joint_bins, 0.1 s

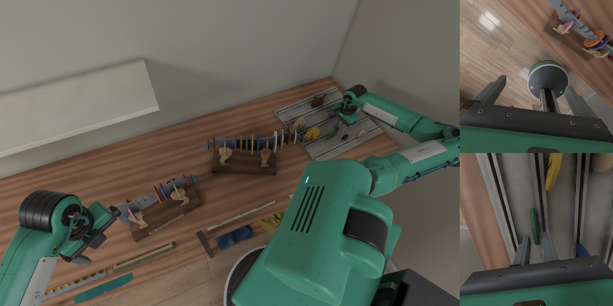R joints 97 125 -108 106 -97 80 -86, 201 -720 82, -1 0 -100, 92 -38 -1, 22. L joints 117 54 -91 114 -66 102 -118, 477 252 381, -1 0 -100, 0 -100 0, 110. Torso joints 633. Base. Camera 122 159 994, 37 -41 -83, -78 -62 -4

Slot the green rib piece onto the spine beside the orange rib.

128 128 127 128 128 127 128 51 128 128 128 128 128 128 128 255 128 128 128 128
